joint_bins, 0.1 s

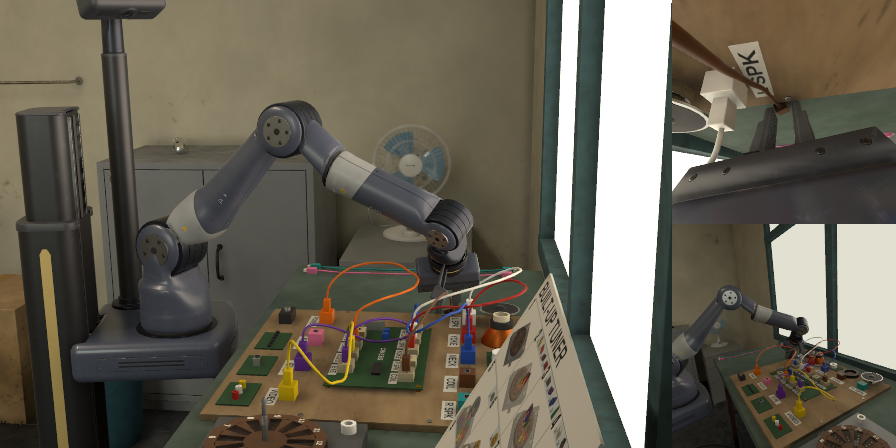R joints 27 54 58 33 82 55, 591 -140 809, 9 56 -82, -100 5 -7, 22. Torso joints 353. Base. Camera 336 -1702 1317, 3 98 -22, 100 -4 -2

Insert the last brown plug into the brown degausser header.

128 128 128 128 128 128 0 128 128 128 128
